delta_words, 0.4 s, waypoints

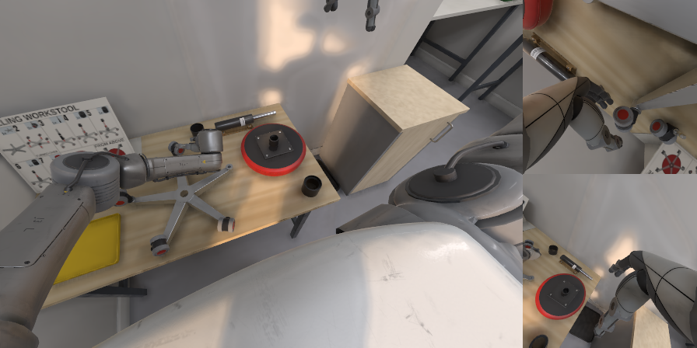R 187 164 513, 0 100 0, -42 0 91, 104, tips 9 -10 133, 26 112 135, 7 113 135, -11 43 72. L -324 631 542, -94 28 20, -34 -69 -64, 67, tips 12 -9 134, 25 -93 136, 7 -92 135, -11 -44 71. Base. Head -25 57. Camera 1413, 0 84 54, 100 0 0

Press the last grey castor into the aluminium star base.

R left 1t500500500i500500500r499500500 L left 16 up 26 near 6 tipaway 9 ccw 9 tipright 9 close 1t500500500i500500500m500500500r500500500 B500500500
